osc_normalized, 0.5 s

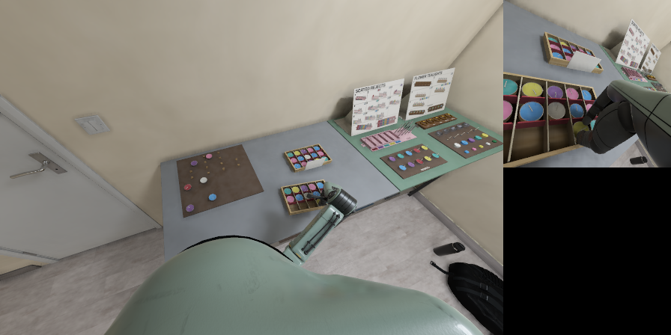R 340 -478 891, 1 -1 -100, 69 -73 2, 5, tips 20 39 149, 21 73 150, 8 52 88, -13 48 78. Base. Head -20 52. Camera 100 -26 1635, 58 -21 -79, -34 -94 0

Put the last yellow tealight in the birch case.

[0.002, 0.018, 0.072, 0.000, 0.000, 0.006, 0.80, -0.003, -0.013, -0.003, -0.001, 0.021, 0.001, 0.000, 0.000, 0.000, 0.000, 0.000, 0.000, 0.000, 0.000, 0.000, 0.000, 0.000]
